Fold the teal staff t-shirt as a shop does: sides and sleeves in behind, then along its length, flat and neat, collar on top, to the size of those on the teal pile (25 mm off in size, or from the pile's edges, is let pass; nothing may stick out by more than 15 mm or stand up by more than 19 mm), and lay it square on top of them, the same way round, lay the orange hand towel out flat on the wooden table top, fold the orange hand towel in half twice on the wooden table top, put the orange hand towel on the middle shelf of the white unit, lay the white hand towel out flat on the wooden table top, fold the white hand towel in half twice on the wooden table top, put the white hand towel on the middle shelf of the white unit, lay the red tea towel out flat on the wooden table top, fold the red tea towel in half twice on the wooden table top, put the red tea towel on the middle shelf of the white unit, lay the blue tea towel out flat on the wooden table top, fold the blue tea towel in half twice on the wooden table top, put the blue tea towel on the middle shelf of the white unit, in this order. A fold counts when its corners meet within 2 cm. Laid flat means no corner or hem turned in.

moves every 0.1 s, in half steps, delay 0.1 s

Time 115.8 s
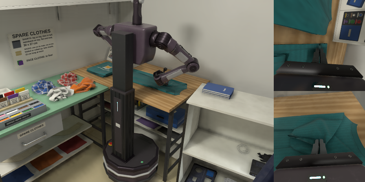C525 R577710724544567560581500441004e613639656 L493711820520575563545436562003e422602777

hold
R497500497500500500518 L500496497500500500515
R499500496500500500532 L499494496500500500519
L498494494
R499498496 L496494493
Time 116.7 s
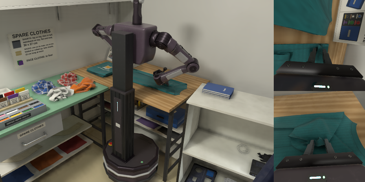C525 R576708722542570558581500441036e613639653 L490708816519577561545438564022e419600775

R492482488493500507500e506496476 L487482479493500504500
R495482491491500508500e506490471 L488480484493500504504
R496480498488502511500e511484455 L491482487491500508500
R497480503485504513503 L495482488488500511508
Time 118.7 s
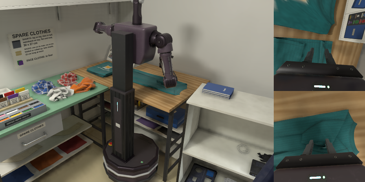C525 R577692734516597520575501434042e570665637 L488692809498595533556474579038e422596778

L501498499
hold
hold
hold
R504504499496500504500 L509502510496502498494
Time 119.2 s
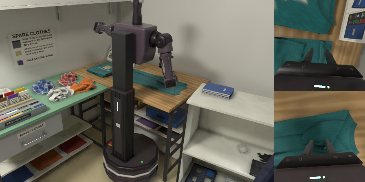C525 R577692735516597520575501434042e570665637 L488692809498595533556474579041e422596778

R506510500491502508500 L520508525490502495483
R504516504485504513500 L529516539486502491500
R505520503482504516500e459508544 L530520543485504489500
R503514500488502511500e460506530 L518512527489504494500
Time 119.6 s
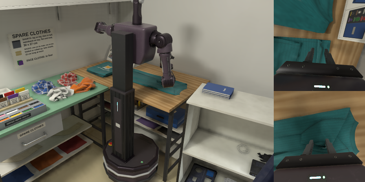C525 R579696736508599510574501432042e563667645 L493696817504597523556478580024e426596781

Re471504512 L505502506
Re477502507
Re477502507 L500496494501500499500
R501506499497500503500 L505504503497500497490
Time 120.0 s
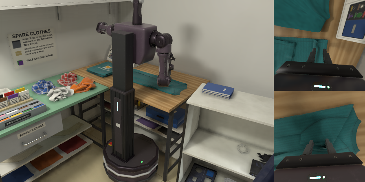C525 R578696735506600508573501432042e557667646 L494696818506597522557479580024e427597781

R504518502490502509500e480500534 L513518518489502494500
R504530502487502512500 L520532525486504491500
R503538497 L519540521
R502540493 L513540512499500499500
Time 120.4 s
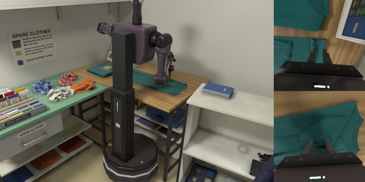C525 R579701736500600500573500431042e554667651 L497702822510598514557483580015e431599784

R501538492500500500500 L507536505
R500532494 L503530500
R499526496 L501524499
R495520494 L500516497
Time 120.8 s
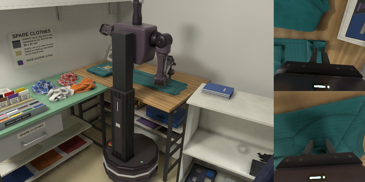C525 R579710735500600500573500431042e553667649 L499711824510598514557483580014e435602785

R489510488 L495508491
R483500478 L491500484e497492500
R476498467 L486498478e492494497
R471498464 L483498475
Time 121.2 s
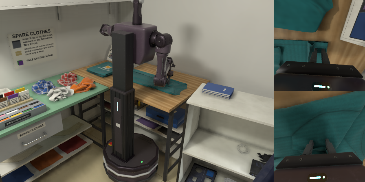C525 R576711731500600500573500431042e552667644 L497712821510598514557482580014e434601785

R469500466 L483498475
R471500464 L486498478
R470500463 L487500479
R470500463 L487500479
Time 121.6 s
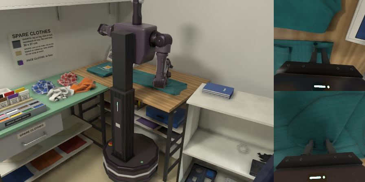C525 R570711725500600500573500431042e551666635 L494712817510598514557482580014e430600783

R470498463 L487498479
R471498464 L486498481
R475500469 L486498481
R479494473 L488492481
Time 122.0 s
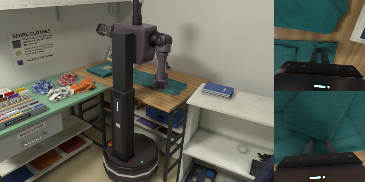C525 R562711716500600500573500431042e551664626 L490712813510598514557482580014e426600781

R483480478 L487478479
R484468485501500499500 L488464481503500503507
R489460494506496495500 L490456480505498509500
R494454505509494492500 L493454480509496513517
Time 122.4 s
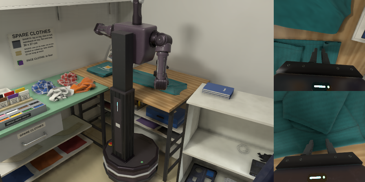C525 R559706713501600502573500432042e554663623 L488707809509598515557482580014e422598778

R498450515512494489500 L496452480512496516500
R499452523513492488500 L495456483512496519517
R500460524512494489500 L498464489510498515500
R500472518507496493500 L499476493506498510500
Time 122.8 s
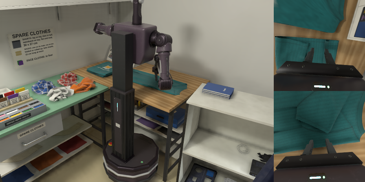C525 R559695718510599512577500436042e563663625 L487696805495597525557482580036e424597779

L499488496
R499496499 L500496497501500501500
hold
hold
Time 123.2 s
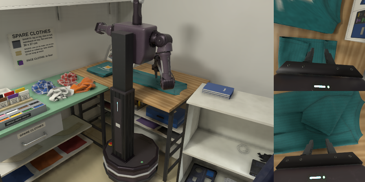C525 R558693719511599513577500437042e564664626 L487695805493596526557482580036e425597780

R512498505501504499500 L498498494500494497500
R525498516502508496500 L494498490499486493500
R535498525502512496500 L490496485497478487500
R545500532500516494500 L487496482497472484500
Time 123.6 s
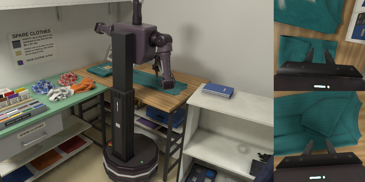C525 R562693722513598513575499434042e565664629 L486695804495597525551481584036e421596778

R547498535502518493500 L484496482497468481500
R549498537503518492500 L487496482497468481503
R549498534502516493500 L487496482495468483500
R549498534502516493500 L486496481495470483500
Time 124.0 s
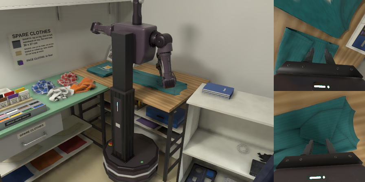C525 R573693730520597512565496424042e569665638 L482694801503598522526478594036e414595771

R549498534502518493500 L486496481497470481500
R549498534501518492500 L486496481497468481500
R549496534501516492500 L486498481497468484500
R547496535502516493500 L486498481497470484500
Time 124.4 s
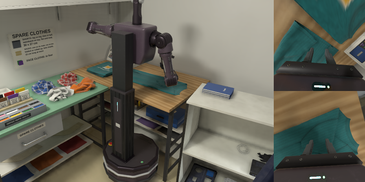C525 R583693739527596509554492416042e575664648 L479694797511597521500479598039e407593763

R547498535502518493500 L486496481497470481500e469494456
R549498534503518492500 L486496481497470481503e469496453
R549496534503516492500 L486496481495470483500
R550496536502516493500 L487496482495468483500
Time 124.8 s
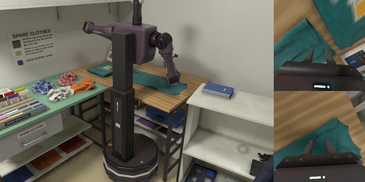C525 R596693748534594506540491409042e580662657 L476693793520596521472485595039e400591753

R550500536502518493500 L486498481495468483500
R547498535502518493500 L487496482497470481500
R547496535502516493500 L486496481498470483500
R549496534503516492503 L484496482498468483500
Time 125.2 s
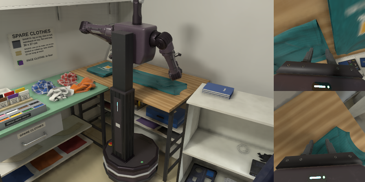C525 R606693757539592501527489404042e584658666 L472693789527593524448493585042e396589743

R549498534503518492500 L484496482497468481500e485498449
R549498534502518493500 L486496481495470483500
R547496535502516493500 L487496482495470483500
R546496534502516493500 L487498482498470483500
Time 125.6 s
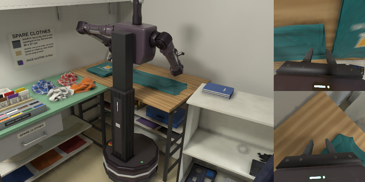C525 R616692764544590497515489402045e588652677 L470693786532591528431502572042e393588732

R538498528502512493500 L488498484498476486500
R529498517502508496500 L491496487499484490500
R514498506500504497500 L496496493499492496500
R504498499 L499498496
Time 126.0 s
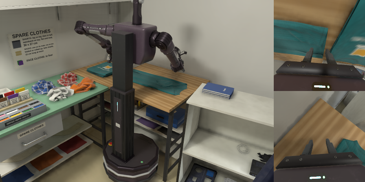C525 R623692769547588493506489401045e589648683 L467692784535588532421510560042e392586726

L500500497500500500500
hold
hold
L503498497
B500500501
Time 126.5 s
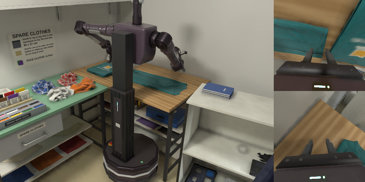C525 R624692769548588493506489401045e589648683 L467692784535588532420510560042e392586726

L504498499 B500500503
L507498499500502500500 B500500504
L508498501 B499500505
L510498502500502500500 B499500506
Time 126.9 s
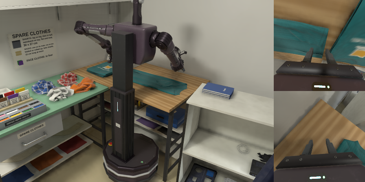C525 R623692770548588494507489401045e589648684 L468692784535588532421510560042e392587726

L511498501501502499500 B499500507
L515498502501504499500 B499501508
L517498504500504500500 B499501509
L517498504500504500500 B499500510
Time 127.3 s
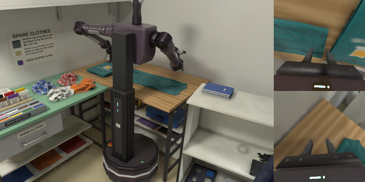C525 R619692773548588495509489401045e588648686 L467692784536588532420511560042e390588727

L520498504500504500500e503514524 B499500511
R500498497 L521498503500504500500e503514524 B499500511
L521498503500506500500e504510526 B499500512
L524500503500506500500 B499501514
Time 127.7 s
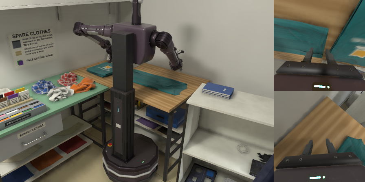C525 R616692777548588496512489401045e587648688 L468692784536588532420511560042e389590727

L527500506500506500500 B499501515
L525498507500506500500 B498500515
L528498507501506501500 B498500516
L532496503501506501500 B498501517
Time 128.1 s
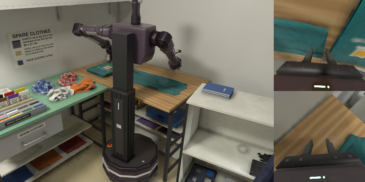C525 R609692782548588499518489402045e585648692 L467693784535588532420510560042e386592729

L534498505500506500500 B498501518
L532498509500508500500 B498500519
L532498509500508500500 B498500519
L535498506500508500500 B498501520
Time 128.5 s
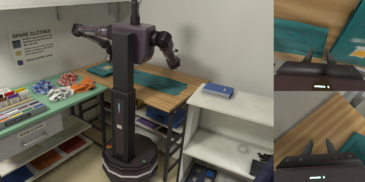C525 R602692788548588502523489403045e583648696 L467692784535588532420510560042e384593730

L538498507501508499500 B498501520
L538498509501508499500 B498501521
L538498509500508500500 B498500522
L541498510500510500500 B498500522
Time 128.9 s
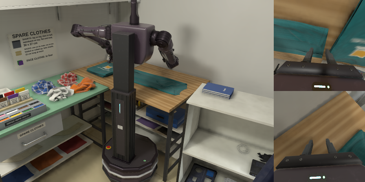C525 R593692794548588505529489405045e580648701 L467693784535588532420511559042e383594732

L541498510500510500500 B498501522
L542498508500508500500 B497501523
L541498510500508500500 B497501524
L541498510500510500500 B498501524
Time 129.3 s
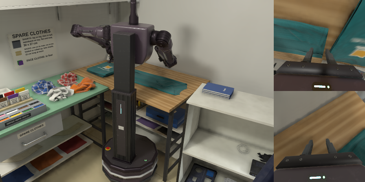C525 R585692799547588508535489407045e577648706 L467693784535588532420511559042e381595733

L543498510500510500500 B498501524
L545498511500510500500 B497500524
L543498510501510501500 B497500524
L545498508501510501500e531498553 B498501525
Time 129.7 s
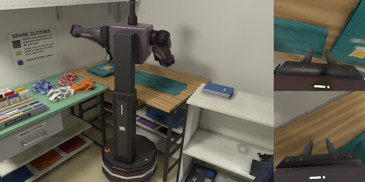C525 R572692805547588512543489410045e573648711 L467693784535588532420510560042e381596734

L545498511500510500500 B498501525
L543498512501510499500 B497501525
L543498510500510500500 B497501525
L545496508500510500500 B497501524
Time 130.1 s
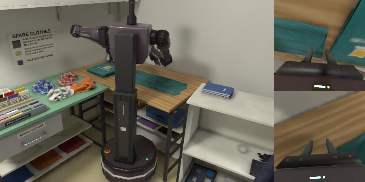C525 R562692809546588515549489413045e569648716 L466693784535588532420510559042e381595734

L545496511500510500500 B498500524
L545500511500510500500 B498500525
L545500511500508500500 B497501525
L543498510500508500500e532496542 B497501524
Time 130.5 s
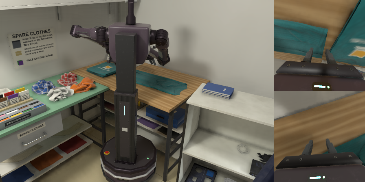C525 R551692812544588518555489417045e564648720 L467693784535588532420510559042e381596733

L542496508500510500500 B498501523
L543496510501510499500 B498501523
L543498510500510500500 B497501523
L542498511500508500500 B497500523
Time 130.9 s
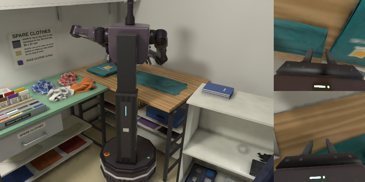C525 R539692815543588521561489422045e559648724 L466693783536588532420511559042e381596732

L541498510500508500500 B498500523
L539500508500510500500 B498500522
L539498511501508501500 B498501521
L538498509501508501500e531498532 B498501521
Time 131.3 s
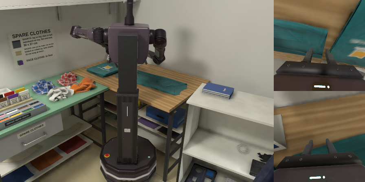C525 R527692817541588525567489427045e555648728 L466693783535588532420510559042e382597730

L536498508500508500500e528498529 B498501521
L535498509500508500500e523500525 B498500520
L534498508500508500500e524502524 B498500519
L534498508500506500500e523502523 B498501518
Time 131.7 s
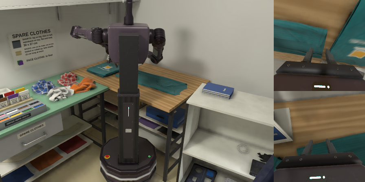C525 R518692818540588527571489430045e550648730 L466693783535588532420510559042e383597728

L534498508501506499500e526502523 B498501517
L529498506500506500500 B498501516
L528498507500506500500 B498500516
L529496506500506500500 B499500515
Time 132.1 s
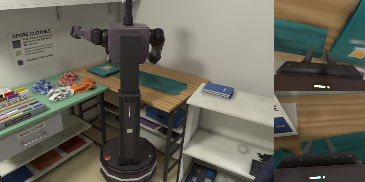C525 R509692818538588529574489434045e546648732 L466692783535588532420511559042e384597725

L528498505500506500500 B499500514
L525498507501506501500 B499501513
L522500504501506501500 B498501513
L520498504500504500500 B499500512
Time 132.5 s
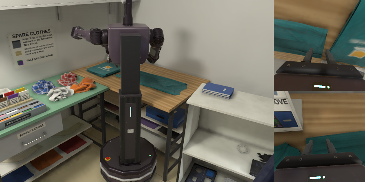C525 R503692818537588531577489437045e543648734 L466692783535588532420510559042e385597724

L518498503500504500500 B499500510
L518498503500504500500 B499500509
L515500502 B499500508
L513498502500502500500 B499500508
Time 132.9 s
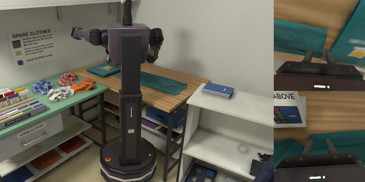C525 R497692818536588532579489440045e541648735 L466693783535588532420510559042e386598722

L513498502 B499501506
L510498502500502500500 B500501505
L508498501 B500500504
L506498500501502499500 B500500504
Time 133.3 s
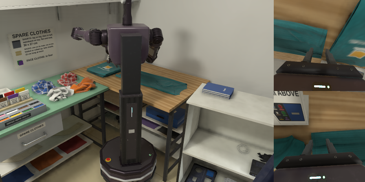C525 R494692817535588532580489441045e539648736 L465692783535588532420510558042e386598722

L506500500
hold
L503498497
hold
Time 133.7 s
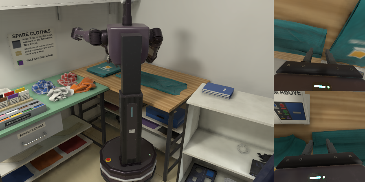C525 R493692817535588533581489442045e539648736 L466693783536588533420511559042e386598721

hold
R501500499 L501500499
R503510503 L504512502
R504524510 L507524507
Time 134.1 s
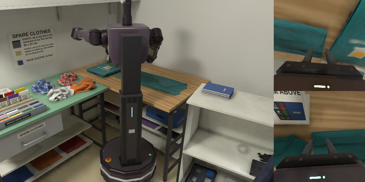C525 R494693818535588533581489442045e539648736 L466694784536588533420511559042e386599722

R505538517501500501500 L508538512501500501500
R506546522503502503500 L510546515
R506546519 L510546515503500503500
R506542513501500501500 L508542512
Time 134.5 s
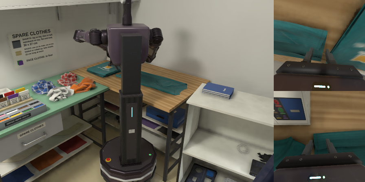C525 R495703823535588533580490441045e536648736 L468703787534588533420509559042e391605724

R505534509503500503500 L505534506501502501500e526516514
R502528506 L503528503500502503500
R503522500 L503522500501500501500
R503518497 L500520497
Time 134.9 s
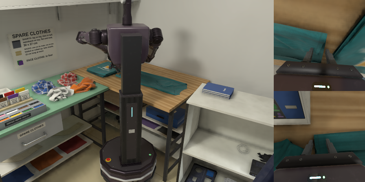C525 R495711824534588534580492441045e534647736 L469711788534588533420508560042e395608726

R500516497 L500516497
R500514497 L501512499
R500506497500500500497 L500508497
R501502499500500500509 L500504497
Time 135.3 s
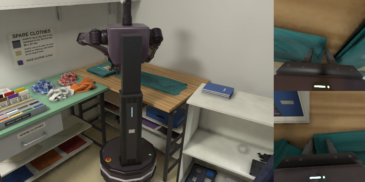C525 R495713824534588534580492440045e532647736 L469713788534588534420508559042e396610726

R501502499
hold
hold
hold
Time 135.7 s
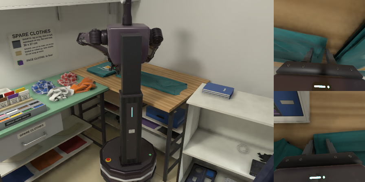C525 R495713824534588534580492441043e532647736 L469713788534588534420508559042e396610726

hold
R503502497499500501495 L503502497499500501497
R504502496499500501490 L504502496499500501492
R506502495500500500500 L506502495
R507500493500500500490 L505502493500500500487
R507500493500500500494 L506502492
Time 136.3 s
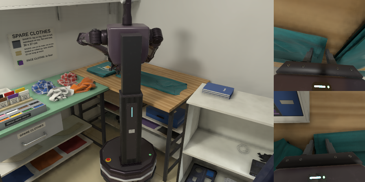C525 R496713824534588533580492441034e533648736 L469713788533588534420508559041e396610726

R507502493500500500490 L503502495500500500490
R506502495 L502502496
R506502495500500500490 L502502496501500501493
R507502493 L503504495
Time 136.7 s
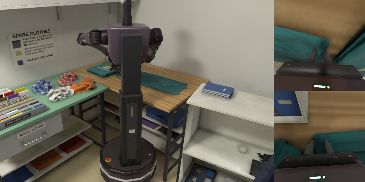C525 R496713823534588534580492441033e534648735 L470713787534588534420508559020e396610726

R507502493500500500490 L503504495499500501495
R507502496 L503504495499500501500
R507502496500500500490 L503504495499500501493
R512502492500500500490 L508504491500500500493
